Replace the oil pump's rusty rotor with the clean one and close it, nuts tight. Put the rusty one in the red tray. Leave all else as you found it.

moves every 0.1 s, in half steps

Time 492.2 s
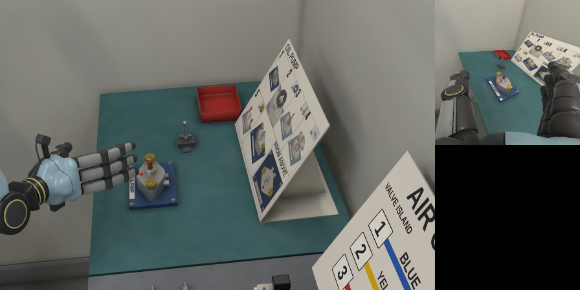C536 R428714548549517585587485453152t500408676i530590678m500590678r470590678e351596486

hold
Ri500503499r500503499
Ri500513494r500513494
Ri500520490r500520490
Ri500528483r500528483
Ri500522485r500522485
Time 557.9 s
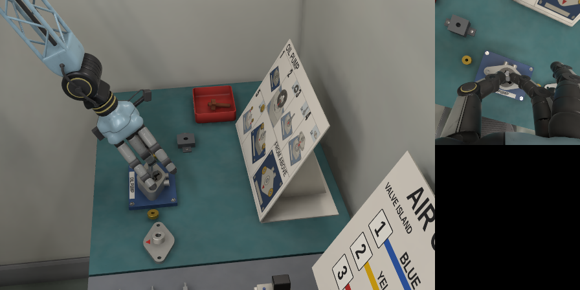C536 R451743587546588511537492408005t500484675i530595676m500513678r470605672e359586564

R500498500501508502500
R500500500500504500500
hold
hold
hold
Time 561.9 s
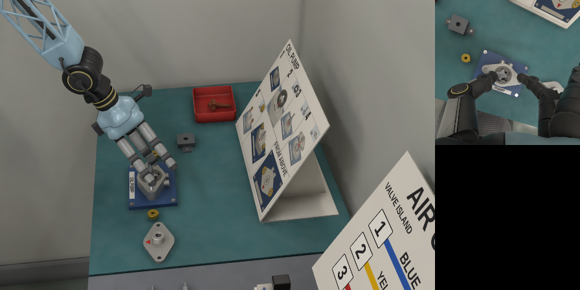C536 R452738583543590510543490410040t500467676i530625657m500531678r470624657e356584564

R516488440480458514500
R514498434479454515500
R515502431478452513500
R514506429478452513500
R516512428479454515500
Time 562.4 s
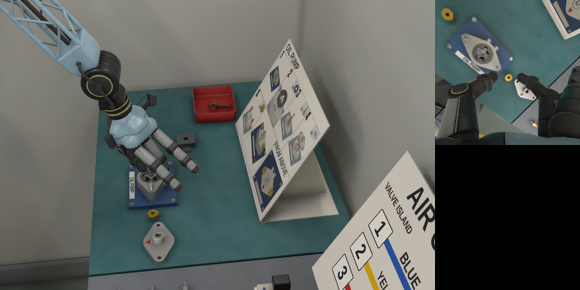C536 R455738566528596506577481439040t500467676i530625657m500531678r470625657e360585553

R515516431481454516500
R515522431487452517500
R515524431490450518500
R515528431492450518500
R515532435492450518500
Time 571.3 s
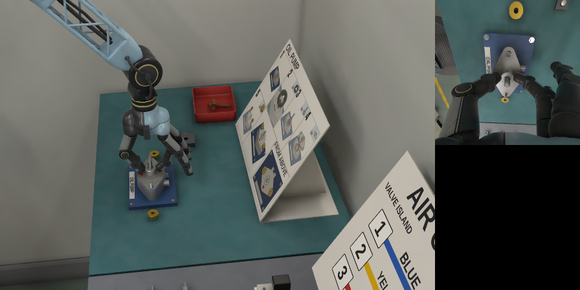C536 R452751588500600500599500512023t500475676i530595676m500522678r470594677e379599558

R500500500
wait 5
Rt500509497m500486495
Rt500502499m500497499
Rt500499500m500501500
hold
Rt500499500
Rt500499500m500501500
Rt500496500i500502499m500504500r500502499
Rt500494500i500513493m500506500r500515492
Rt500494500i500520489m500507500r500517491
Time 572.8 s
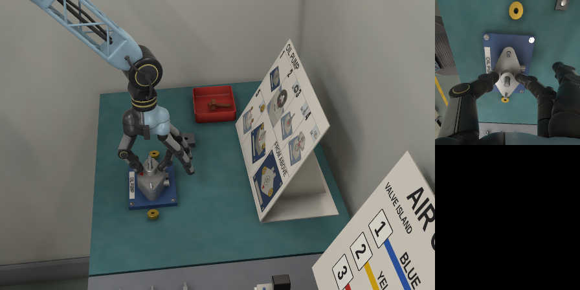C536 R452751588500600500599500512035t500469676i530602672m500527678r470602673e379599558

Rt500495500i500518490m500506500r500516490
R500494500t500499500i500516489r500516489
R500480500t500501500i500511491m500503501r500513490
R500460496t500502500i500508493m500500501r500510492
R501438486i500505496m500498500
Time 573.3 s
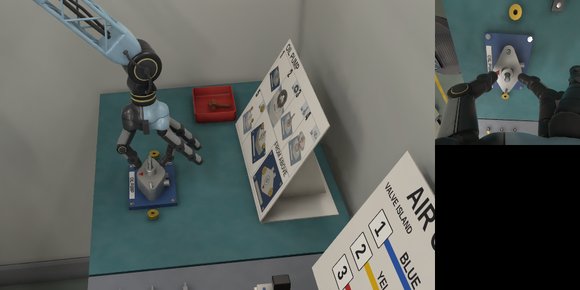C536 R452746587500600499599500512041t500468676i530623658m500532678r470621660e377597557

R505438465m500497500r500504496
R510462429
R512498402501500502500r500504496
R512526398
R509546413
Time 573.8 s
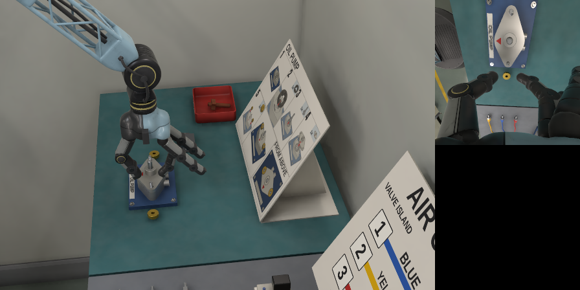C536 R454742567500600500599500512038t500468676i530625657m500530678r470621660e373593548

R508558435
R507560452500500500500
R504546467
R503530482
R500512493
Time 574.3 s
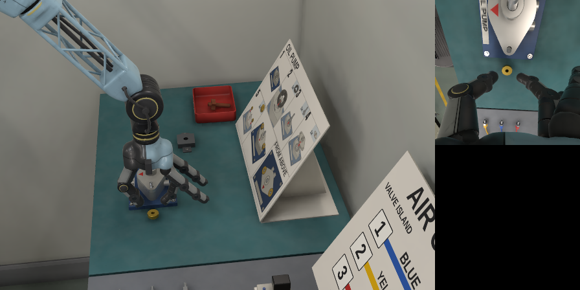C536 R455754558500600500599500512038t500468676i530625657m500530678r470622660e380599542

hold
hold
hold
hold
R500510500
R500520500
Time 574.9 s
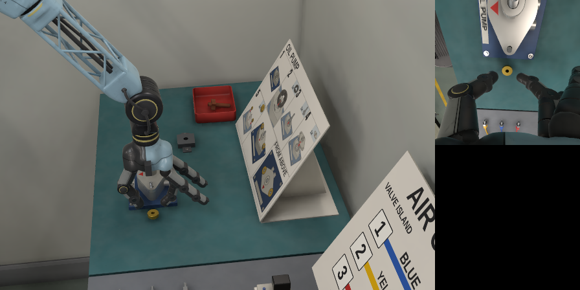C536 R455755558500600500599500512038t500468676i530625657m500530678r470622660e381600543

R500532500500502500500
R499536498
R497532499
R500524500
hold
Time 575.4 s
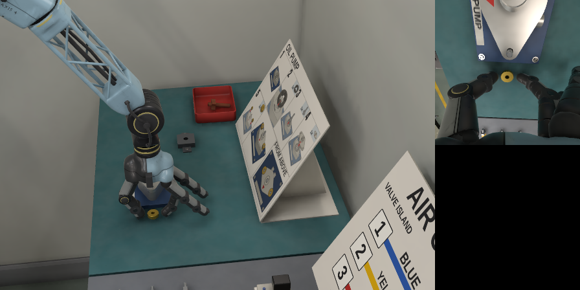C536 R455762558500600500599500511037t500468676i530625657m500529678r470622660e385604543

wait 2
Rt500502500m500498500r500503497
Rt500505500m500495500
hold
Rt500505500m500495500
Rt500505500m500495500
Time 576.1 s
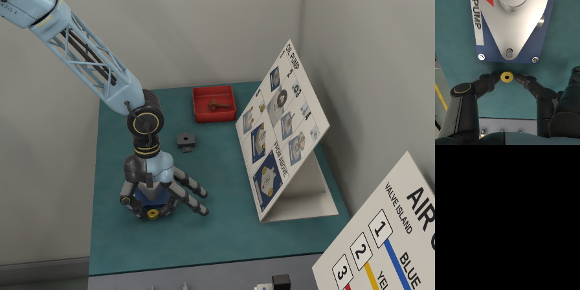C536 R455762558500600500599500511027t500473676i530625657m500524678r470621661e385604543

Rt500505500m500495500
Rt500505500m500495500
Rt500501499m500498499
R498502501t500504498i500496503m500493497r500502498
Rt500506498i500493506m500489496r500498502
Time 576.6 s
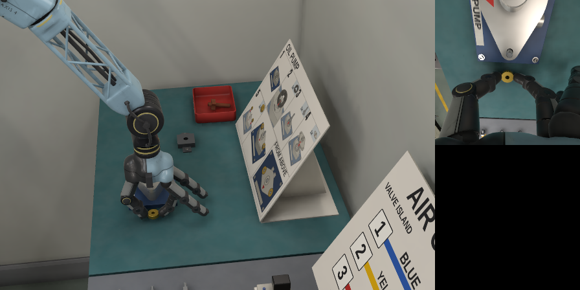C536 R455763558500600500599500511022t500476676i530622659m500521678r470620661e385604543

R500498500t500507497i500493506m500489496r500494505
R500486500t500507498i500492506r500492506
R500468500i500492506m500489497r500492506
R499446503i500492506r500494504
R501430509i500492505r500495503
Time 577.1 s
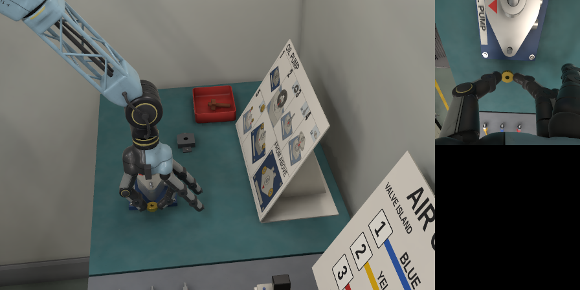C536 R455755558500600500599500511021t500476675i530611668m500521678r470610669e382601543

R498424529i500492505m500489496
R496432549i500492505r500495503
R494456564500500500500i500492505r500494503
R494482564
R494506545r500495502
